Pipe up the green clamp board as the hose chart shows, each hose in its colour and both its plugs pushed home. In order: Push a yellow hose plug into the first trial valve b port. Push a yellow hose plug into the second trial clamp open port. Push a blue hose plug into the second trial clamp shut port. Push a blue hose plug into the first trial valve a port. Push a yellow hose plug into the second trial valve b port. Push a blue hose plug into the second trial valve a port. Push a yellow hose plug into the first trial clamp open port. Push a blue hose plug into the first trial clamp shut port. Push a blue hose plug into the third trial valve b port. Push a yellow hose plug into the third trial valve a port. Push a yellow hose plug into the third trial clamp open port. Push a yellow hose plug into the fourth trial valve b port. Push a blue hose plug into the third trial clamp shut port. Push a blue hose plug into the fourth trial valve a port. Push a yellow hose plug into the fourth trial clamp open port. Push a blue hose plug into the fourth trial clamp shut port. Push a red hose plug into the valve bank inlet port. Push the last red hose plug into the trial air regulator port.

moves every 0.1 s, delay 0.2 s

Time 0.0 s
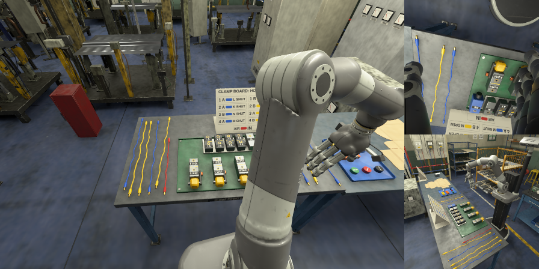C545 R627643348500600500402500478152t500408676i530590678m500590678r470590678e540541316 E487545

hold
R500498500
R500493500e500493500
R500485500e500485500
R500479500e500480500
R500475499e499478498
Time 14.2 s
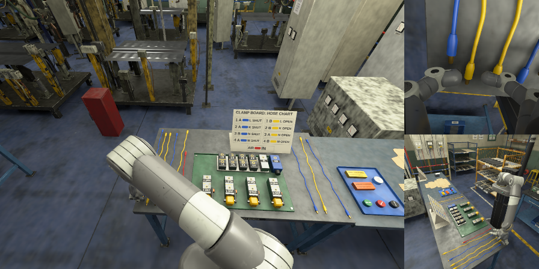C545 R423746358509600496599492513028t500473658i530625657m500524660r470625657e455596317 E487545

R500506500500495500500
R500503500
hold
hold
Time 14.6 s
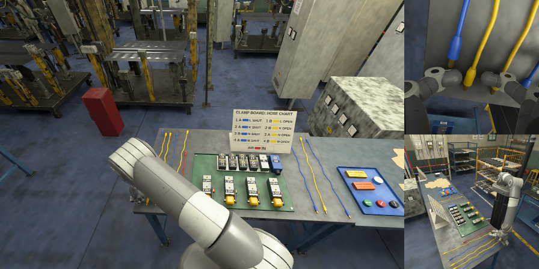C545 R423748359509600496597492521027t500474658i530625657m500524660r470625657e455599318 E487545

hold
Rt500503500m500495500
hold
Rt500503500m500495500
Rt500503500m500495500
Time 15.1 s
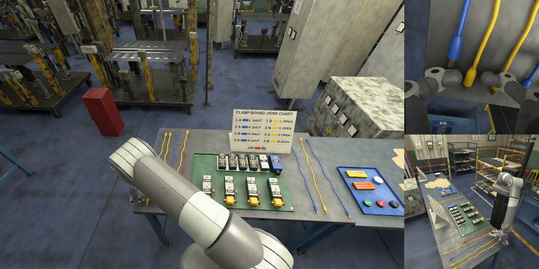C545 R423748359509600496597492521024t500475658i530625657m500522660r470625657e455599318 E487545

Rt500503500m500495500
Rt500504500m500495500
Rt500504500m500495500
Rt500504500m500495500
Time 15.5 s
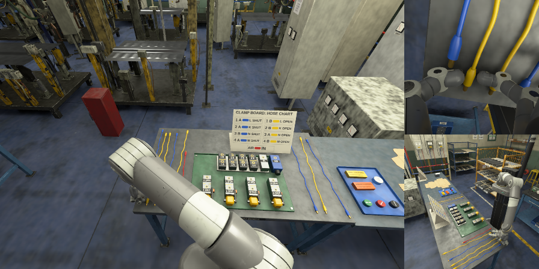C545 R423748359509600497597492521015t500478658i530625657m500517660r470625657e455599318 E487545

Rt500504500m500495500
Rt500503498i500499501m500495497r500499501
Rt500509494i500496503m500484490r500496503
Rt500516489i500493506m500475482r500493506
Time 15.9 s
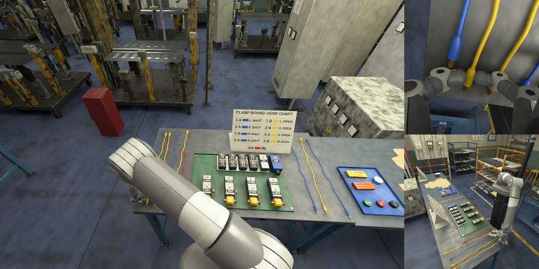C545 R423748359509600497597492521009t500481659i530625657m500513660r470625657e454599318 E487545

Rt500517489i500492506m500474481r500492506
Rt500518489i500492506m500472481r500492506
Rt500517491i500492506m500474483r500492506
Rt500517490i500492505r500492505
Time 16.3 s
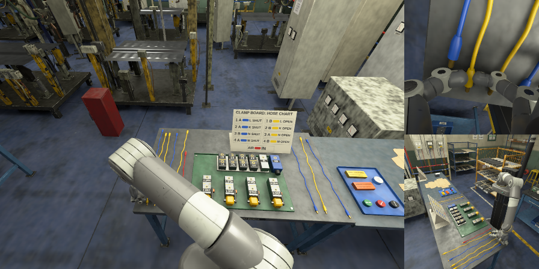C545 R423748359509600497597492521005t500483657i530617663m500511659r470617663e454599318 E487545

Rt500519489i500492505m500471480r500492505
Rt500517490i500492505m500473482r500492505
Rt500519488i500492505m500471479r500492505
Ri500492505m500470479r500492505
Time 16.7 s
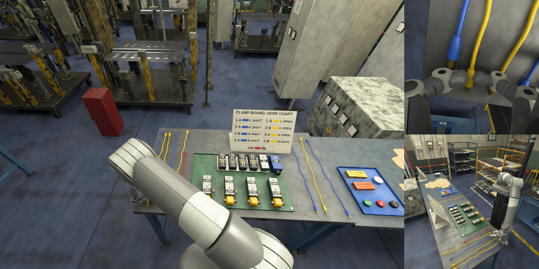C545 R423748359510599497597491521005t500483657i530611667m500511659r470607670e454599317 E487545

R500497498i500492505r500493503
R501486496i500492505
R500474494500500501500t500519489i500492505m500471480r500497501
R499462491502499501500t500516491i500491504m500475484r500494502
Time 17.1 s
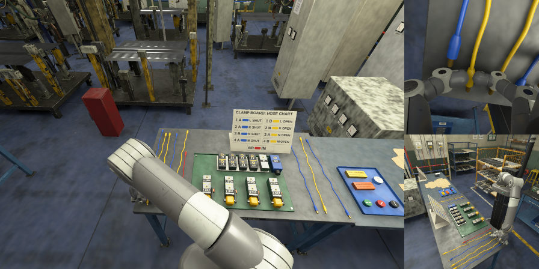C545 R424747358510599497597491521004t500483657i530606671m500511660r470598675e455596316 E487545

R498455487503499501500t500512493i500491504m500480488r500492504
R496451484503499501500t500510494i500493503m500483490r500494503
R494450483504499501500t500512493i500495502m500480488r500499500
R491450483505499500500t500514492i500498501m500477486r500502499e509461469
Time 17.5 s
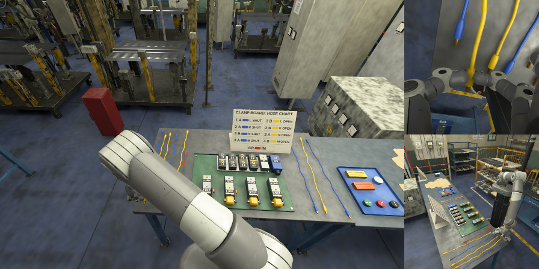C545 R423730353508600500597492522005t500483658i530596676m500511660r470591678e457579308 E487545

R490451482506499500500t500516490m500475483r500503498e510464467
R489451481506498501500t500518489i500501500m500472480r500503499e510466463
R488451481507498501500t500519487m500470477e511469462
R487451482507498501500e513472462
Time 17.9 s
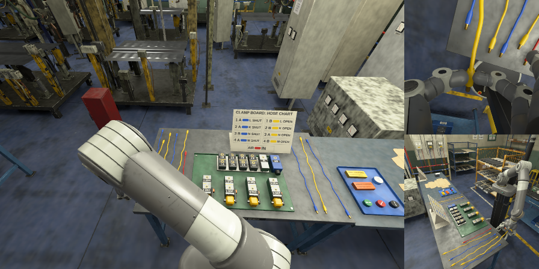C545 R419708346505599509597493523005t500483658i530593677m500511660r470592677e462561293 E487545

R486452482508497501500e514474462
R486452483509497502500i500501499m500470478
R486451484510497502500
R487450485510497502500
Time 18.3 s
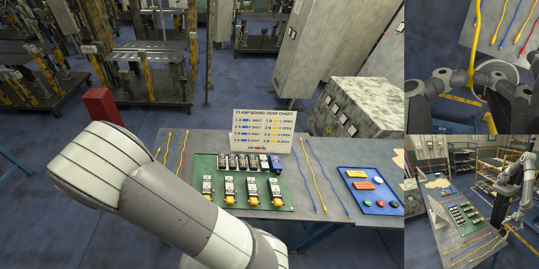C545 R413686338502598520596493526004t500484658i530594677m500511660r470594677e469549277 E487545

R488450488511496502500
R490450492512495503500
R493450499513494504500
R501454511514492505500
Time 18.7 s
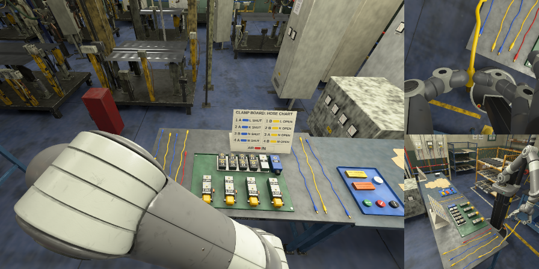C545 R407664333496593535595492531004t500484658i530595676m500511660r470594677e479540263 E487545

R509462524514491505500
R518474537512491505500
R524486543510491504500
R527496545508492503500
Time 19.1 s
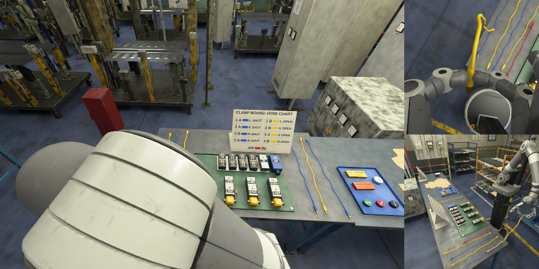C545 R409645340483584552591493541004t500484658i530595676m500511660r470594677e492533260 E487545

R529501545507493503500
R531505544506493503500
R532508543505493503500
R533510543504494503500
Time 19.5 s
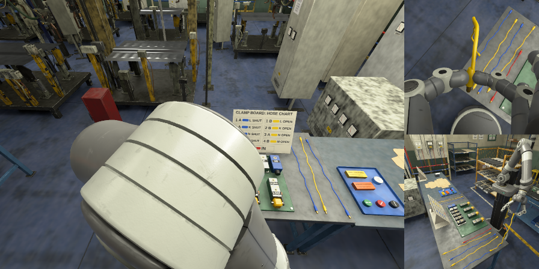C545 R421644359473577558586492551004t500484658i530595676m500511660r470594677e497531265 E487545

R533511542503495503500
R534513541503495502500
R535514540503495502500e494506526
R537514539503495502500
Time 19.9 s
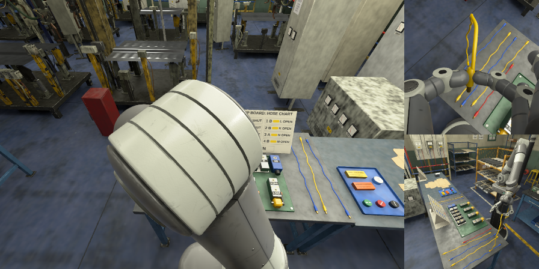C545 R435648378464572559581492558004t500484658i530595676m500511660r470594677e497532275 E487545

R537515537503495502500
R539516535503496503500
R541516532503496503500e489514532
R543516529503496503500e491516534
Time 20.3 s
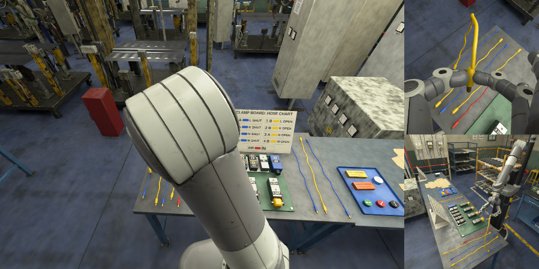C545 R451655394458569559576491564004t500484657i530595676m500511660r470594677e493536288 E487545

R544516526503496503500e496516536
R547516523503497503500e502516538
R549517519504498503500e506517538
R549517514504498503500e509518538
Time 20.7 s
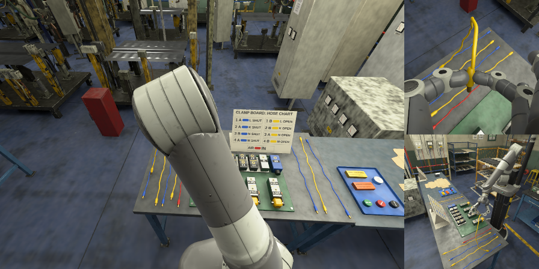C545 R470662406451564559572492568004t500484657i530595676m500511660r470594677e492543304 E487545

R549518510503499503500e513518538
R550519507503500504500e518519538
R550521505504500504500e521522538
R549522504504500503500e524524538
